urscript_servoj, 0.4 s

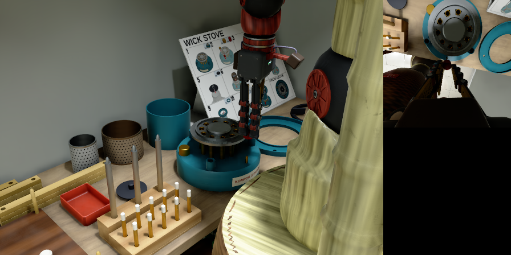R joints 41 -1 35 119 1 27 -51, 324 -252 158, 1 0 -100, 17 -99 0, 23. Torso joints 266. Camera -80 435 564, 57 -68 -46, -77 -64 -1
servoj([0.7136, -0.0205, 0.6087, 2.0721, 0.0091, 0.4714, -0.8912])
rq_move(211)
set_torso([0.266])

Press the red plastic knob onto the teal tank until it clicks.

servoj([0.7165, 0.0214, 0.6417, 2.0546, 0.0310, 0.4144, -0.9137])
rq_move(236)
